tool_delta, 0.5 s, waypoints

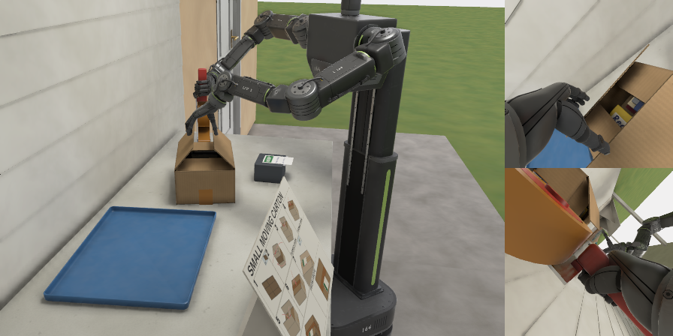R -238 438 1771, -87 9 -48, 49 21 -85, 0, tips 30 54 86, 16 27 65, 5 25 65, -7 22 63, -18 23 63. L -164 509 1492, 0 100 0, 100 0 -7, 78, tips 12 6 105, 18 -85 105, 3 -84 105, -11 -85 102, -23 -84 88. Base. Camera 746, 1 40 92, 100 -1 0

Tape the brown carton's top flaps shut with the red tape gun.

R510526508498501498500t497513490i501511479m500513485r499512475l499509474 L501501553500500500499t500500500m500500500r500500500l500500500 B500500500
